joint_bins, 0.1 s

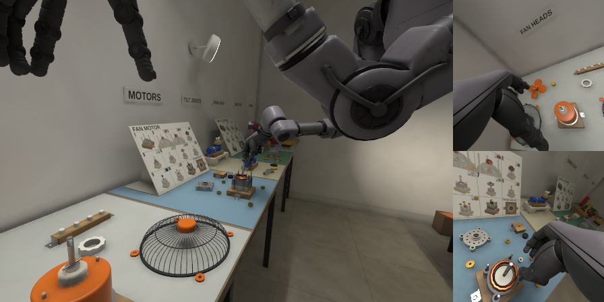R joints -26 33 116 -9 -80 101, 329 -494 142, 19 2 -98, 20 -98 1, 29, tips 15 25 124, 22 69 125, 5 69 125, -11 40 66, -27 38 59. L joints 40 -20 98 -20 -101 -3, 602 157 394, 0 0 -100, -100 0 0, 96, tips 15 12 123, 26 -105 124, 5 -106 125, -16 -106 122, -40 -102 103. Torso joints 605. Base. Camera 468 399 360, -5 -98 -20, -100 4 5

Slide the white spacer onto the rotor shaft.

125 134 123 133 139 119 77 128 128 128 128 128 128 128 128 128 128 128 128 128 128 128 128 128 128 128 128 128 255 128 128 128 128 128 128 128 128 128 128 128 128 128 128 128 128 128 128 128
